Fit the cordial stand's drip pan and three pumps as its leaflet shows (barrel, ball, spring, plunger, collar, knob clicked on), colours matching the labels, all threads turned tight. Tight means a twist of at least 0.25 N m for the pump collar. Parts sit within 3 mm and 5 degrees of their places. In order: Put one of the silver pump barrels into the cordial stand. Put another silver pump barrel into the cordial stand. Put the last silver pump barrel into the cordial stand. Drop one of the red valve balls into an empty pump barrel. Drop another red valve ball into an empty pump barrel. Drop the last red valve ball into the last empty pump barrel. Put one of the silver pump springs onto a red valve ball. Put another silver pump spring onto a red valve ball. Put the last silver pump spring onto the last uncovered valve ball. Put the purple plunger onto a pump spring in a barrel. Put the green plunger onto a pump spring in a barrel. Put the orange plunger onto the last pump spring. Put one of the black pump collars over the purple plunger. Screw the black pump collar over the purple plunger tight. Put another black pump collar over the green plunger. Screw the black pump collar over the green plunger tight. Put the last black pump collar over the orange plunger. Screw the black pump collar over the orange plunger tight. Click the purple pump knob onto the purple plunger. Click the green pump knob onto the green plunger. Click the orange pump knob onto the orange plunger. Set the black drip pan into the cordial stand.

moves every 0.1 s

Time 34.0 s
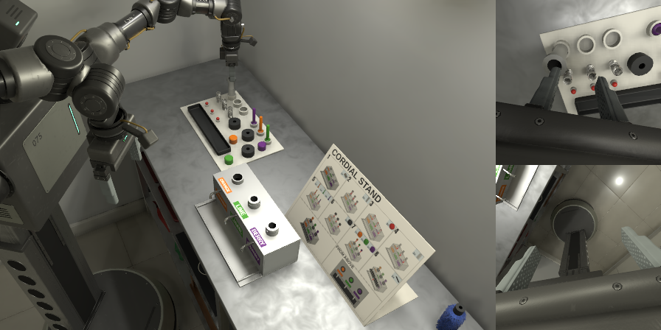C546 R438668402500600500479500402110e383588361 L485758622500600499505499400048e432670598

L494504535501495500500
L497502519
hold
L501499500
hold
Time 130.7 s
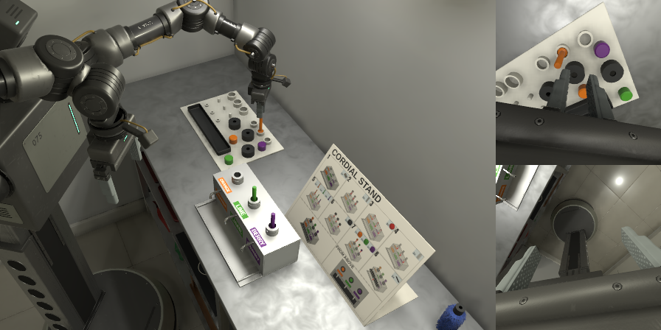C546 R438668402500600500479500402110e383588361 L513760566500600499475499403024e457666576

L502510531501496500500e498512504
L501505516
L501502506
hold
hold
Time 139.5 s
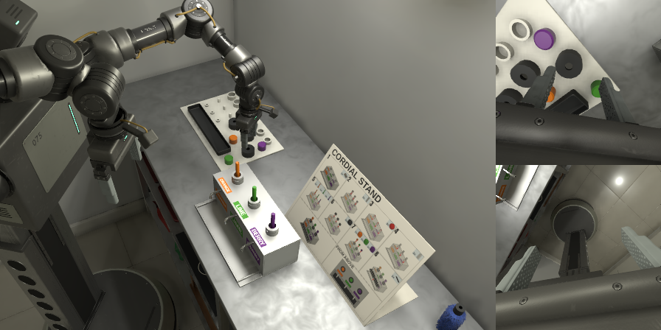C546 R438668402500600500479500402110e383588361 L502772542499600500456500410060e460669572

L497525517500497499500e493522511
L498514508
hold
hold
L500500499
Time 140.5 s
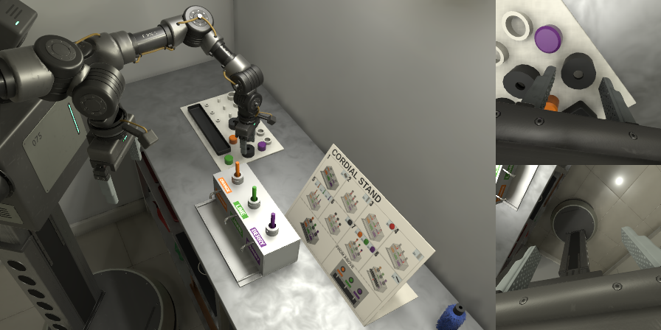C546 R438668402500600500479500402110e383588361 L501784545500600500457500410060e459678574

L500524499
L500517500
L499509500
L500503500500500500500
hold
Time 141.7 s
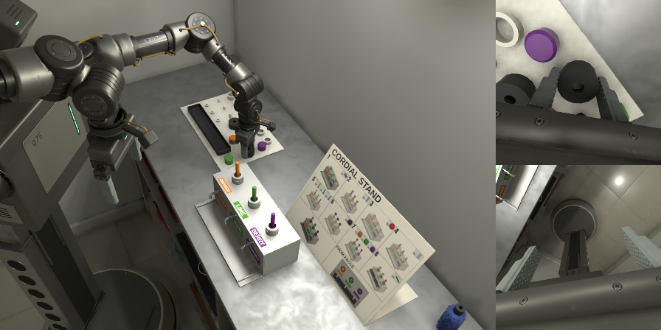C546 R438668402500600500479500402110e383588361 L501790545500600500457500410048e460683572

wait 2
L500489500
L500478499
L501467495e499479504
L502463489
L505461476
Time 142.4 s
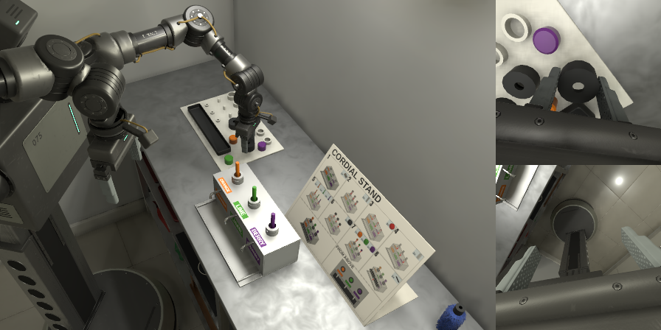C546 R438668402500600500478500402110e383588361 L501779543500600500457500410048e460676573

L508462463500499500500
L511465452
L512468448500498501500
L512471446500498501500e521484463
L512473446e520483460
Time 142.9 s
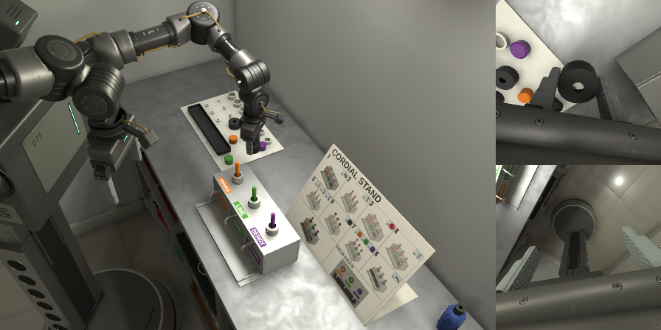C546 R438668401500600500478500402110e383588361 L506763522500600500460500409048e467668561

L512475445500499500500
L512476445500498500500
L513477443
L513477443500498500500e514487448
L513478442e511481444
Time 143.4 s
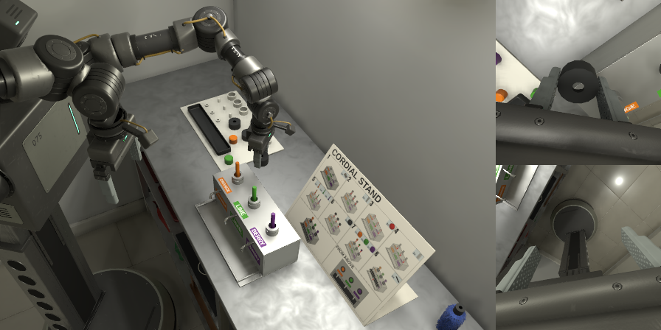C546 R438668402500600500479500402110e383588361 L512752496500600500462500408048e475662539

L513479443500498499500e508482442
L513480442e505486441
L512481443500498499500e502491440
L513482442
L513483442500498500500
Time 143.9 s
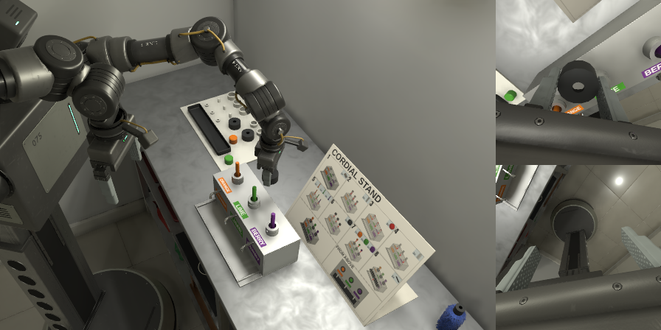C546 R438668402500600500479500402110e383588361 L518742468500600500464500407048e477656511

L513485443
L512488445500498500500e484506425
L510493455e482507434
L507497467
L505499483
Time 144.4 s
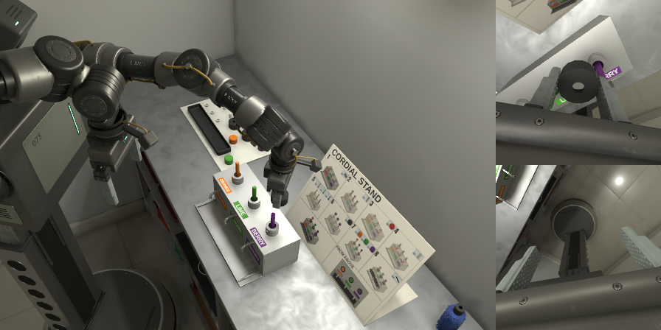C546 R438668401500600500478500402110e383588361 L522738445500600500467500406048e470659479

hold
hold
hold
hold
L494501493
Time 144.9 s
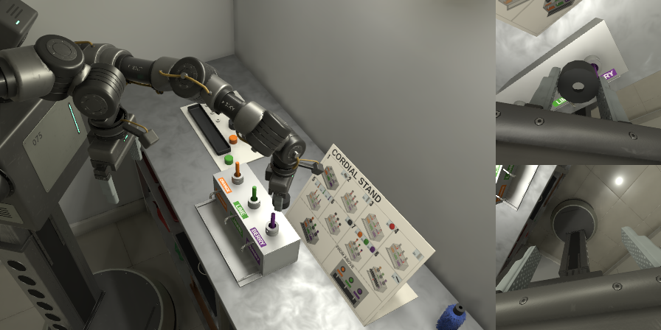C546 R438668402500600500479500402110e383588361 L523738444500600500467500406048e468660475

L489503487
L486505483
L487506485
L491507491
L496510496
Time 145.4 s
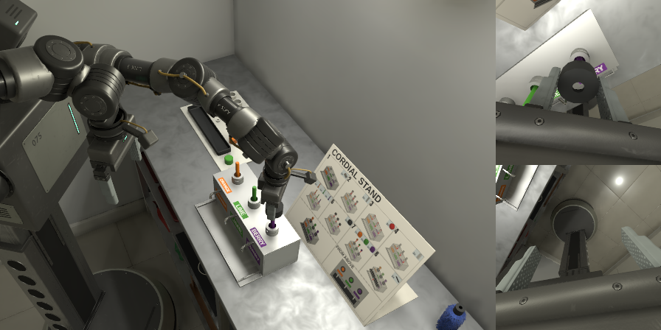C546 R438668401500600500479500402110e383588361 L518740437500600500467500406048e468661474

L500514500
L500518500
L500523500
L499527499
L499526500
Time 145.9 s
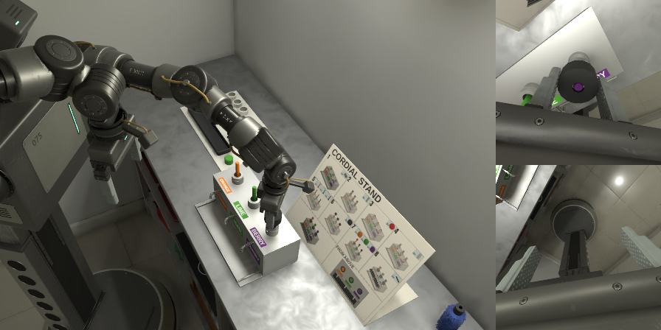C546 R438668401500600500479500402110e383588361 L518749437500600500467500406048e469667474

L499519500
L500513500
L500511500
L500511500
L500509500
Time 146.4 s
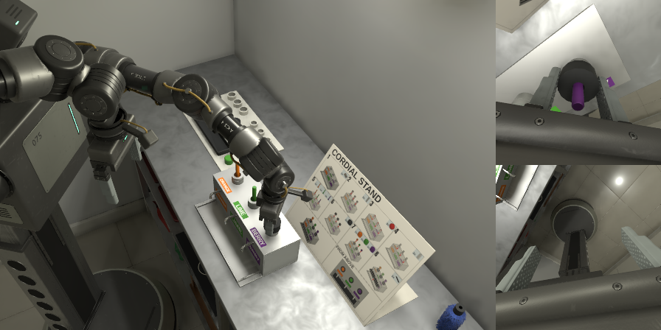C546 R438668401500600500479500402110e383588361 L518757437500600500467500406048e469672473

L500506500
hold
hold
L500502500500522500500
L500502500500543500500
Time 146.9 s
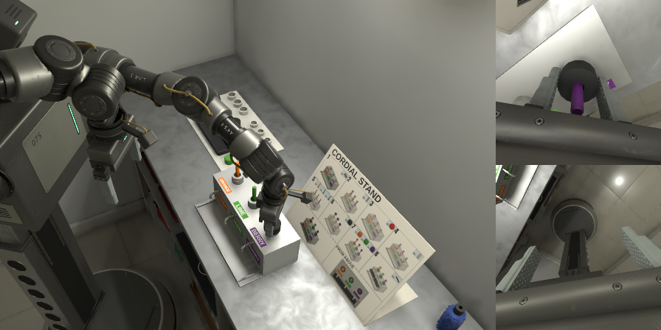C546 R438668401500600500478500402110e383588361 L518758437500600500461500408048e469673473

L500502500500558500500
L500502500500560500500e501494503
L500502500500561500500e501501501
L500501501500561500500e501501502
L500501501500560500500e501500502
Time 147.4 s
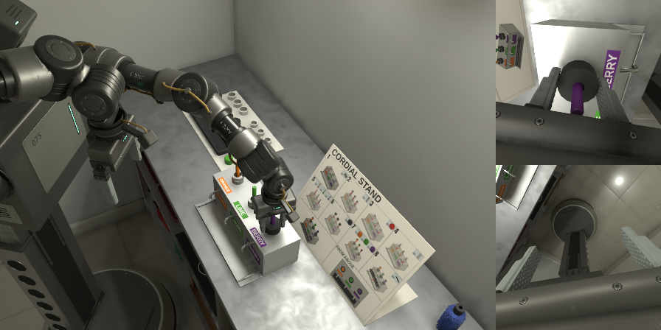C546 R438668401500600500479500402110e383588361 L518758437500600500402500480048e469670474

L500501501500561500500e500499502
L500501501500560500500e501501501
L500501500500560500500e501500500
L500501500500559500500e500500500
L500501500500560500500e500500500
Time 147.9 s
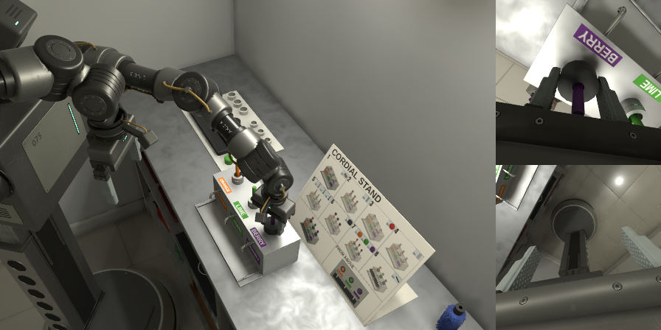C546 R438668401500600500478500402110e383588361 L518758437500600500429500571048e469670475

L500501500500560500500e500501500
L500501500500560500500e500501500
L500501500500560500500e500501500
L500501501500560500500e500500501
L500501501500560500500e500500501
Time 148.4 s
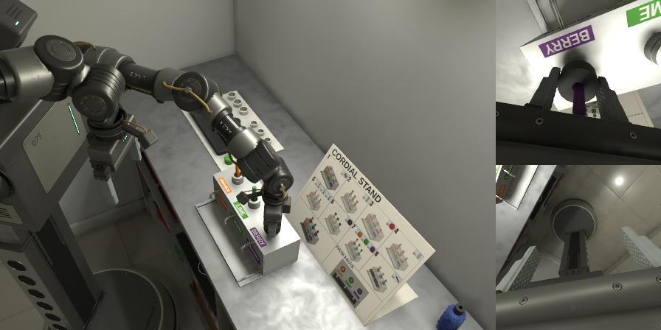C546 R438668401500600500479500402110e383588361 L518758437500600500519500598048e469670475

L500500500500560500500e500499500
L500500500500559500500e500501499
L500500500500559500500e500501499
L500500500500560500500e500500499
L500500500500560500500e501498500
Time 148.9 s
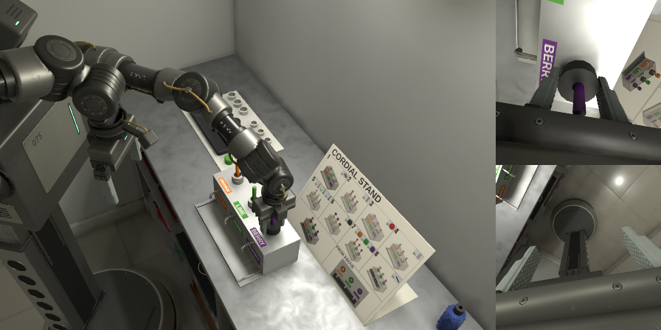C546 R438668402500600500479500402110e383588361 L518758437500600500592500538048e469670475

L500500500500560500500e500501499
L500500500500556500500
L500500500500538500500e500501499
L500500500500518500500
hold
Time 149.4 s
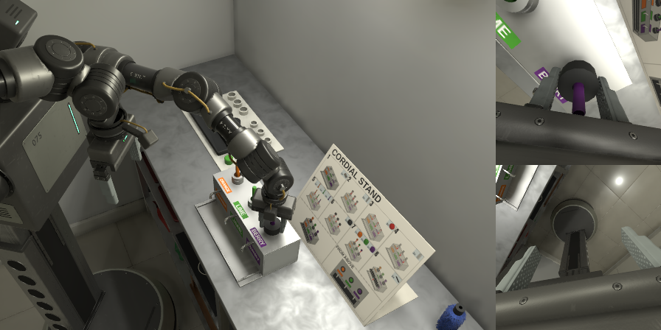C546 R438668401500600500479500402110e383588361 L518758437500600500595500467048e469670474

hold
hold
L500500500500500500510
hold
hold
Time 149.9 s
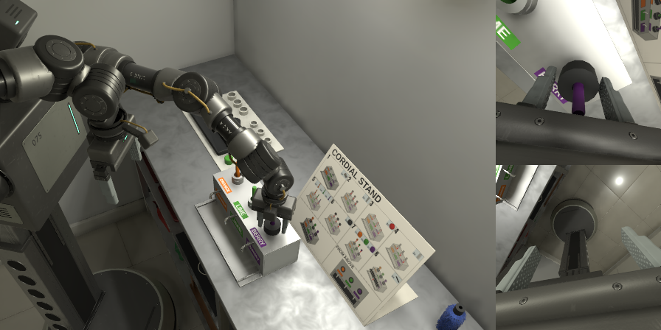C546 R438668401500600500479500402110e383588361 L518758437500600500594500467058e469670474

hold
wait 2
L500500500500478500500
L500500500500456500500
L499500500500442500500
L499500501500441500500
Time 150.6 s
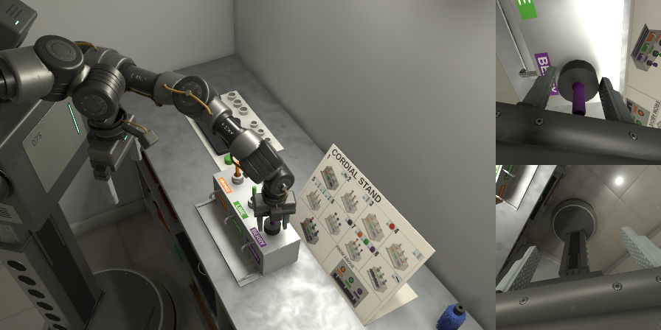C546 R438668401500600500479500402110e383588361 L518758437500600500598500520058e469673474

L500500501500440500500e499507498
L500500501501440500500e499502496
L500499500501440500500e499499497
L499499500500441500500e499501500
L500499500500440500500e500501499
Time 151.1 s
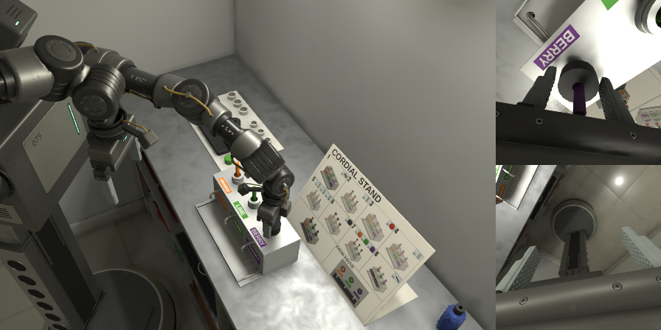C546 R438668401500600500478500402110e383588361 L518758437500600500537500593058e468675473

L500500500500440500500e499500500
L500501500500440500500e500501500
L500500500500440500500e500500501
L500500500500440500500e500500500
L499500500500440500500e500501500
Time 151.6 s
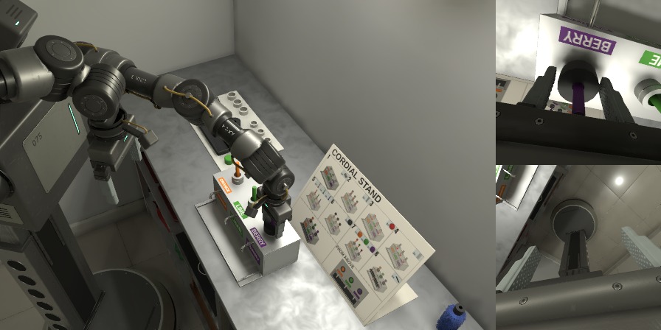C546 R438668401500600500479500402110e383588361 L518759437500600500443500583058e468675473

L500499500500440500500e500501499
L500500501500440500500e500501500
L500501500500440500500e499501500
L500499500500441500500e500499500
L499500500500440500500e500500500
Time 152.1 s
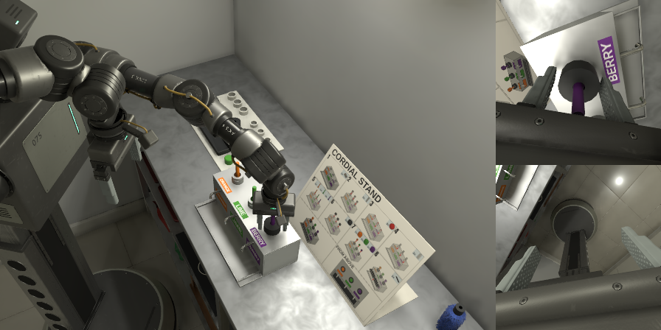C546 R438668401500600500479500402110e383588361 L518758437500600500400500499058e468675472

L499500500500441500500e500499501
L500500500500440500500e500499500
L500500501500440500500e500500500
L500499500500440500500e500499499
L500500500500444500500e500499499
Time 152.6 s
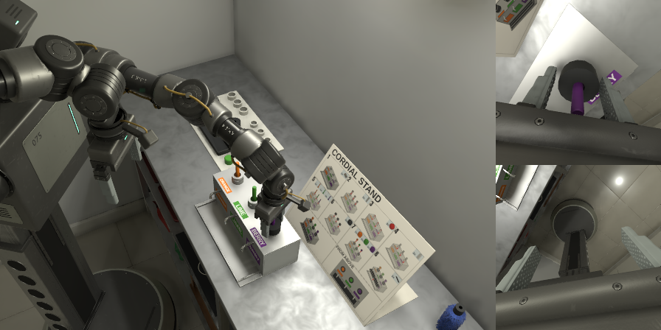C546 R438668401500600500479500402110e383588361 L518758437500600500446500416058e468675472

L500500500500463500500
L500499500499483500500
hold
L500500501500500500476
L500500500
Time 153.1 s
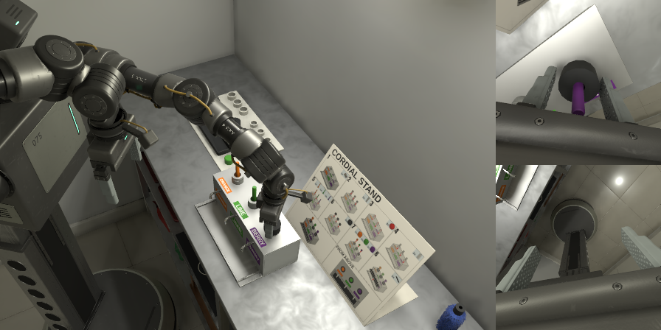C546 R438668402500600500479500402110e383588361 L518758437500600500467500406058e469675473

hold
hold
hold
hold
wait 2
L500500500500522500500
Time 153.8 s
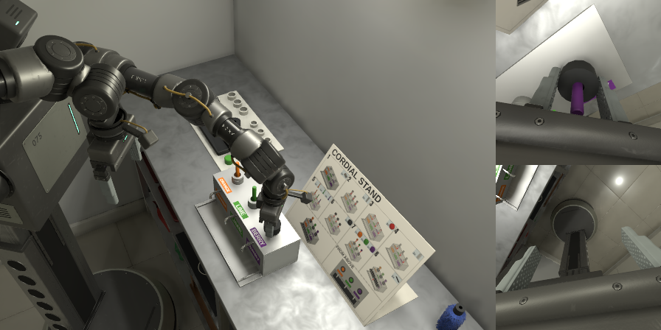C546 R438668401500600500479500402110e383588361 L518758437500600500466500406048e468675472

L500500500500543500500
L500500500500558500500
L500500500500559500500
L500500500500560500500e501491503
L500500500500560500500e500497501
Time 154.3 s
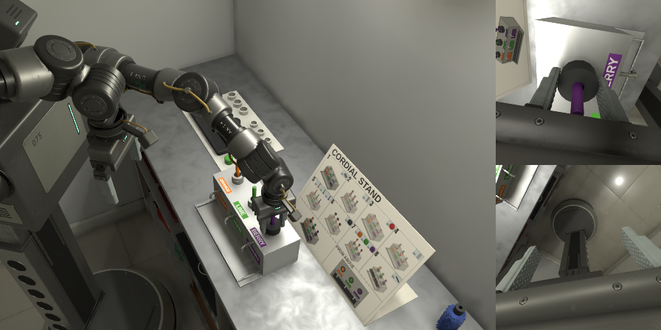C546 R438668402500600500479500402110e383588361 L518758437500600500404500471048e469670475

L500500500500559500500e500500500
L500500500500560500500e500500500
L500500500500560500500e500502499
L500500500500560500500e500502499
L500500500500559500500e500501499
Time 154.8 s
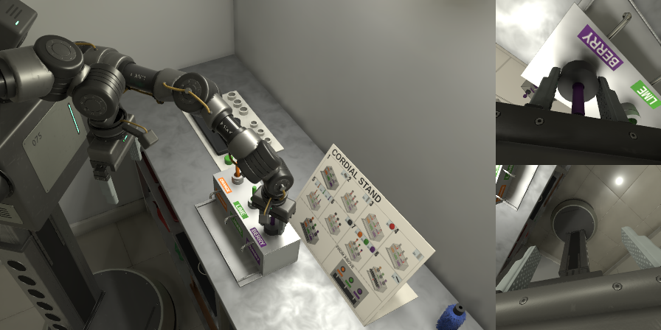C546 R438668401500600500478500402110e383588361 L518759437500600500423500563048e469671474

L500500500500560500500e500501499
L500500500500560500500
L500500500500560500500e500499500
L500500500500560500500e500502499
L500500500500559500500
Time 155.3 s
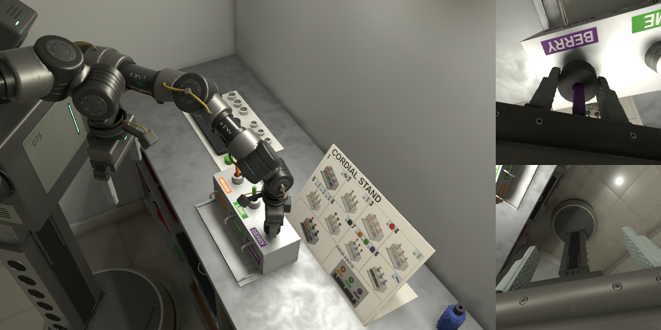C546 R438668401500600500479500402110e383588361 L518759437500600500510500600048e469670474

L500500500500560500500e500501499
L500500500500560500500e500501499
L500500500500560500500e500503499
L500500500500560500500e499499500
L500500500500560500500e501499500
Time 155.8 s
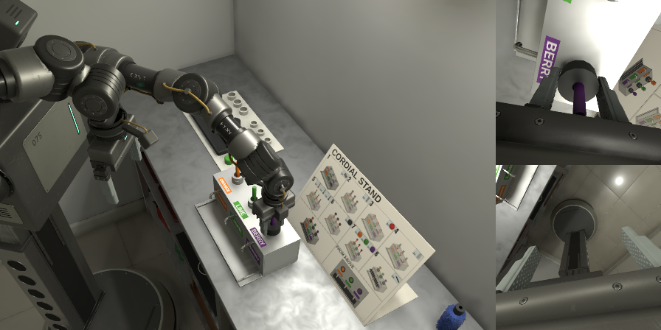C546 R438668402500600500479500402110e383588361 L518759437500600500588500548048e469671474

L500500500500560500500e500499500
L500500500500560500500e501500500
L500500500500556500500
L500500500500539500500e500499500
L500500500500518500500
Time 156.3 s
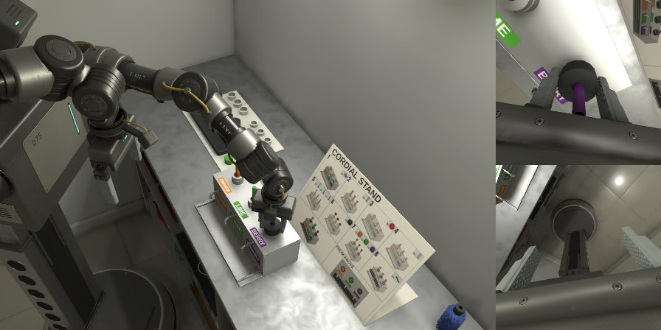C546 R438668402500600500479500402110e383588361 L518759437500600500595500468048e469670474

hold
hold
L500500500500500500510
hold
hold
hold
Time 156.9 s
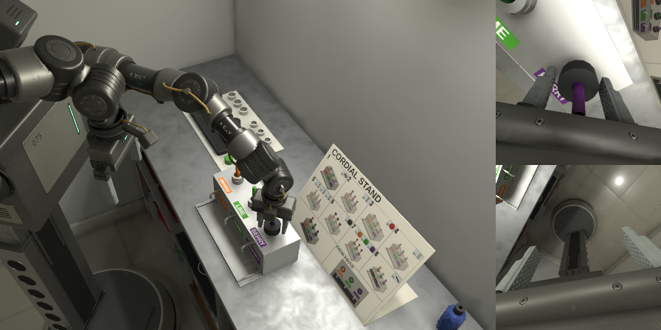C546 R438668401500600500479500402110e383588361 L518759437500600500594500467058e469670474

hold
hold
L500500500500478500500
L500500500500456500500
L500500500500442500500
L499500500500441500500
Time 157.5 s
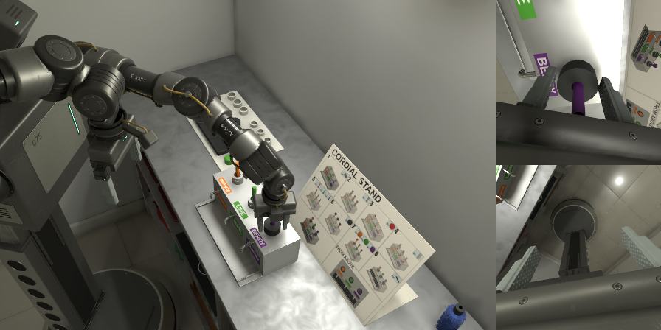C546 R438668401500600500479500402110e383588361 L518759437500600500598500521058e469673473

L499500500500441500500e498509496
L499500500500440500500e499504498
L500500500500440500500e499501499
L500500500500440500500e500499501
L500500500500441500500e501499501
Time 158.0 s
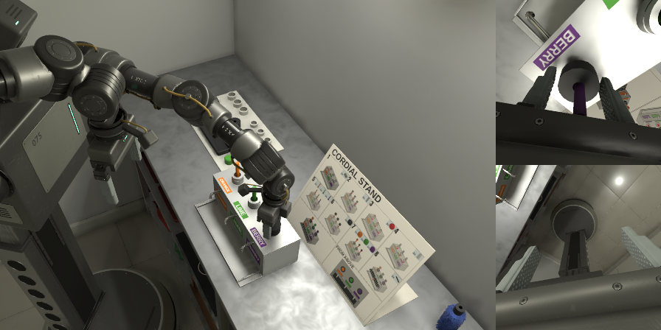C546 R438668401500600500479500402110e383588361 L518759437500600500537500593058e468675472

L500500501500440500500e500500502
L500500500500440500500e500500500
L500500501500440500500e500501500
L500500500500440500500e500500500
L500499500500440500500e501499500
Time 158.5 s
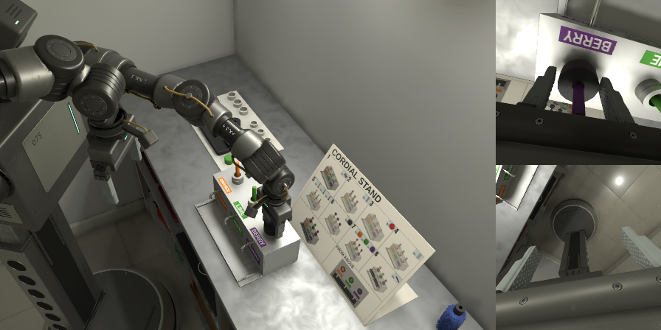C546 R438668401500600500478500402110e383588361 L518759437500600500443500582058e468675473

L499500500500440500500e499500500
Re499500501 L499500500500440500500e499500499
L499500500500441500500e499501500
L500500500500441500500e499501500
L500498500500440500500e499500499
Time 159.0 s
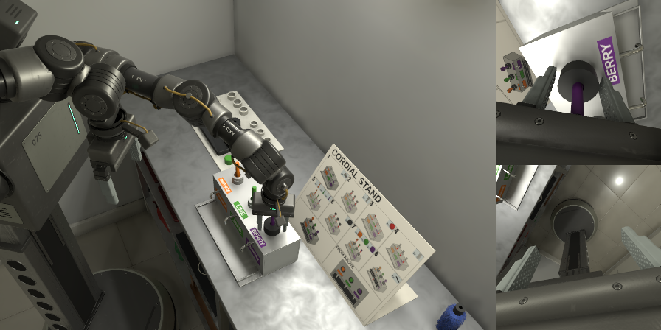C546 R438668401500600500479500402110e383588361 L518759437500600500400500499058e468676472

L500500501500440500500e499500500
L500500500500440500500e500499499
L500500500500440500500e500497501
L500500500500440500500e500499500
L500500500500444500500e501498500
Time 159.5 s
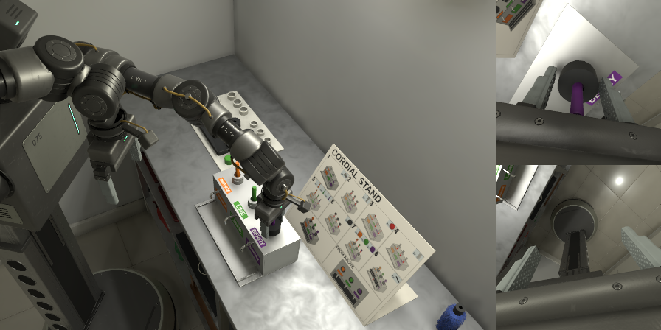C546 R438668401500600500479500402110e383588361 L518759437500600500445501416058e468675472

L500500500499462500500
hold
L500500501500496500500
L499500500500500500476
hold
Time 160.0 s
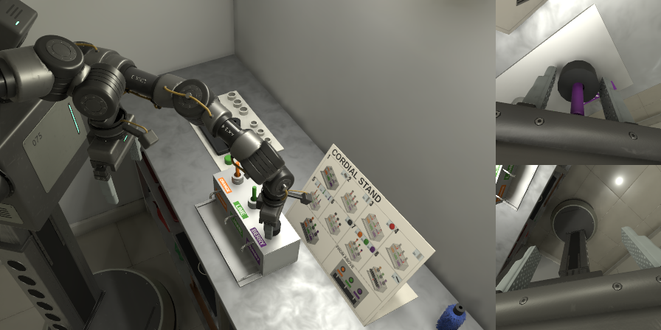C546 R438668401500600500479500402110e383588361 L518759437500600500467500406058e468675473

L500499500
hold
hold
hold
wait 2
L500500500500522500500
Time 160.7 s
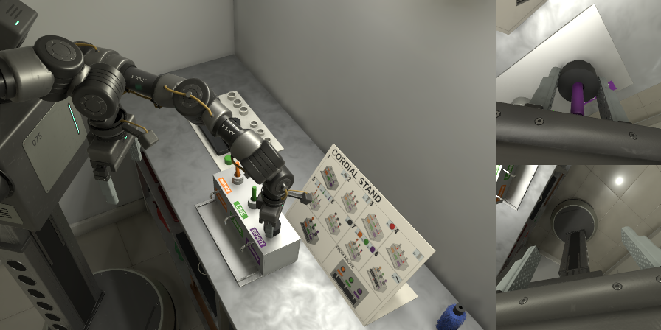C546 R438668401500600500479500402110e383588361 L518759437500600500466500406048e469675473

L500500500500544500500
L500500500500558500500
L500500500500559500500
L500500500500559500500e500494501
Re500500500 L500500500500560500500e499499499
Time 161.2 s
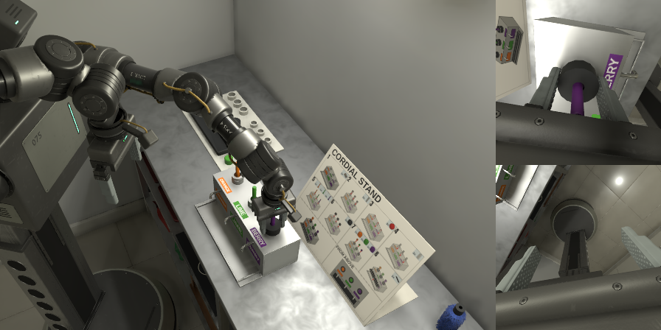C546 R438668402500600500478500402110e383588361 L518759437500600500404500471048e469671475

L500500500500560500500e499503499
L500500500500560500500
L500500500500560500500e500501499
L500500500500560500500e499501499
L500500500500559500500e499502499
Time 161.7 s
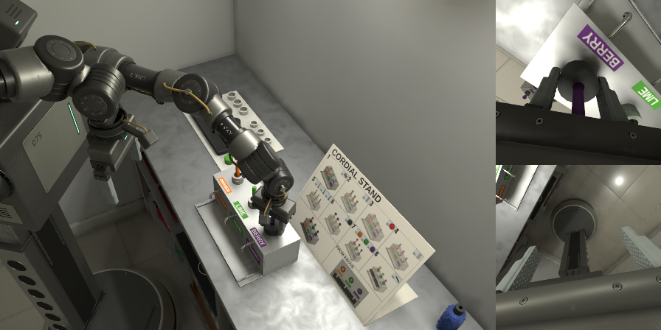C546 R438668401500600500479500402110e383588361 L518759437500600500423500564048e469671474

L500500500500559500500e500500499
L500500500500559500500e500499499
L500500500500560500500e500500499
L500500500500560500500e500500499
L500500500500560500500e500499500
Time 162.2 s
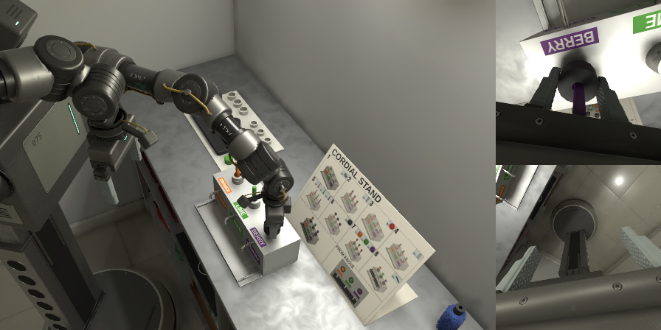C546 R438668401500600500479500402110e383588361 L518759437500600500499500600048e469671474

L500500500500560500500e500498500
L500500500500560500500e500499500
L500500500500560500500e500500500
Re502498499 L500500500500561500500e501501501
L500500500500560500500e501500500
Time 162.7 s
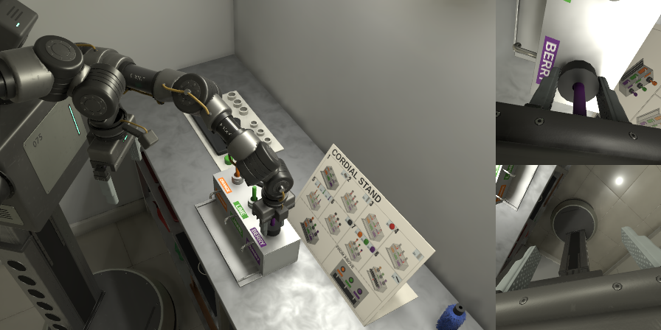C546 R438668401500600500479500402110e382589361 L518760437500600500588500547048e469671474

Re502497499 L500500500500560500500e500500500
L500500500500560500500e499502499
L500500500500557500500e500503499
L500500500500538500500
L500500500500517500500
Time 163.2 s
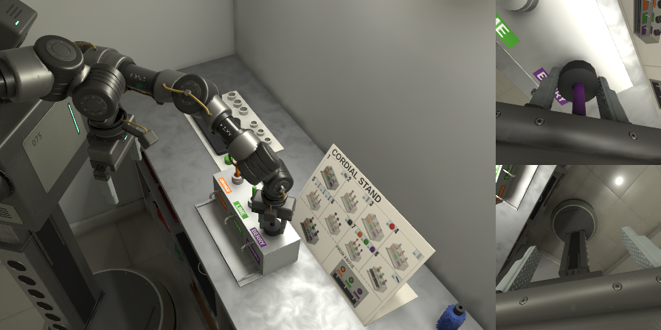C546 R438668401500600500478500402110e383588361 L518760437500600500595500468048e469671474

hold
hold
L500500500500500500510
hold
hold
hold
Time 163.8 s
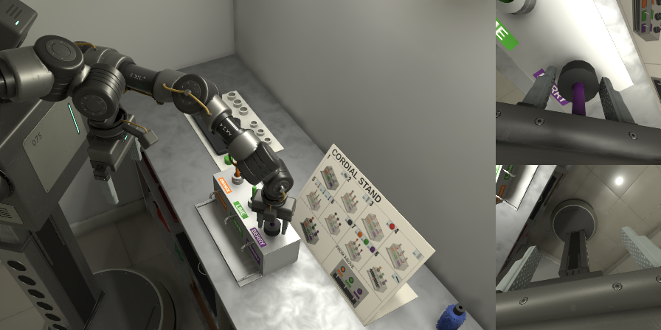C546 R438668401500600500479500402110e383588361 L518760437500600500594500467058e469671474

hold
hold
L500499500500478500500
L500499500500457500500
L500500500500442500500
L500500500500441500500
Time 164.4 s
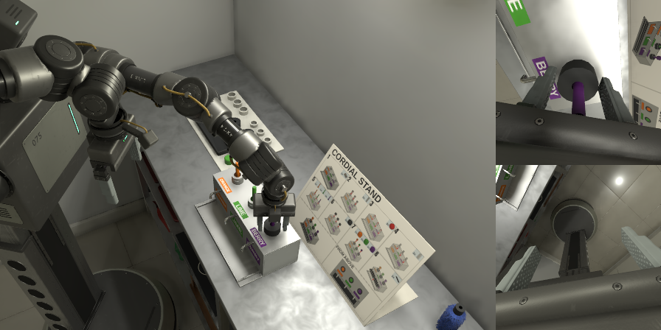C546 R438668401500600500479500402110e383588361 L518759437500600500599500511058e468674473

L499501501500440500500e499506499
L499500501500440500500e501501502
L500500501500440500500e501499502
L500499500500440500500e500499499
L500499500500441500500e500500500
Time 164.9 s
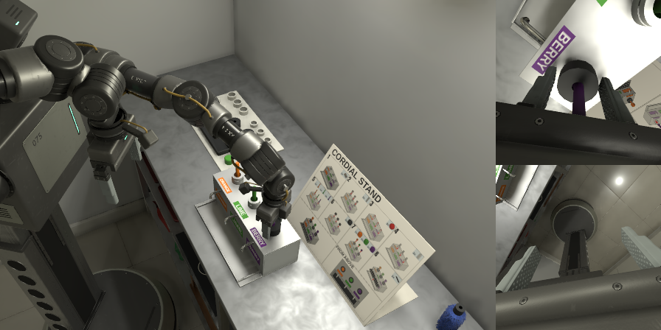C546 R438668402500600500478500402110e383588361 L518760437500600500546500589058e468676472

L500500500500441500500e500500501
L500501500500441500500e500501500
L500500500500440500500e500501499
L499500500500440500500e499502500
L499500500500439500500e501500501
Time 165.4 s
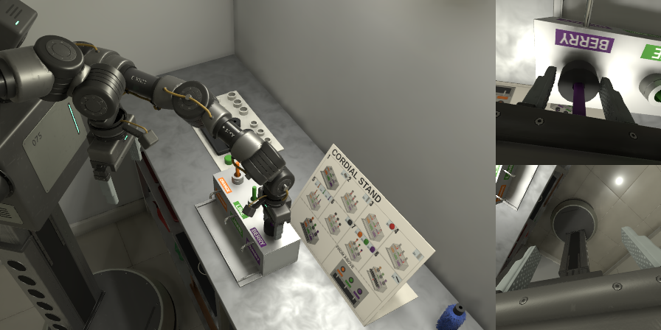C546 R438668401500600500479500402110e383588361 L518760437500600500452500588058e468676472

L500500500500440500500e500500500
L500499500500441500500e500499500
L500500500500440500500e500500500
L500500500500441500500e500499501
L500500500500440500500e500499500
